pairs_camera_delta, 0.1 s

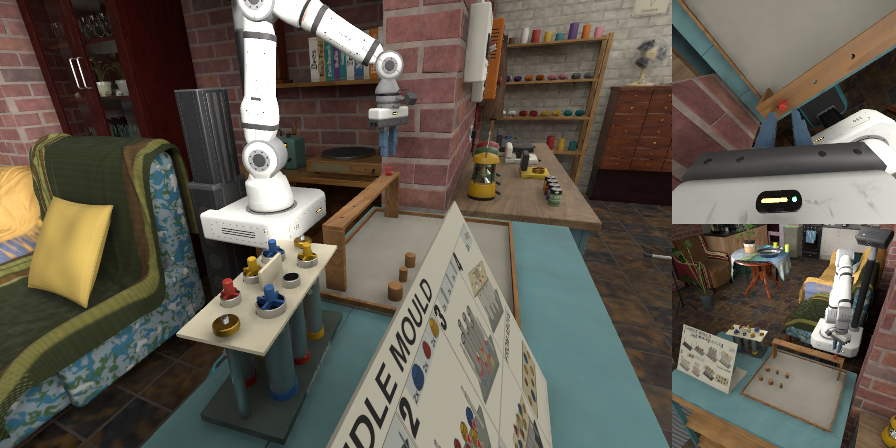R 151 -209 957, 5 92 38, -81 26 -53, 22. Base. Camera 416, -5 -92 -39

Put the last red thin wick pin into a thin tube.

position x=+1 y=+0 z=+1 rotation rx=+0.4 ry=+0.0 rz=-0.2 | base forward=+0 left=+0 turn_left=+0.0
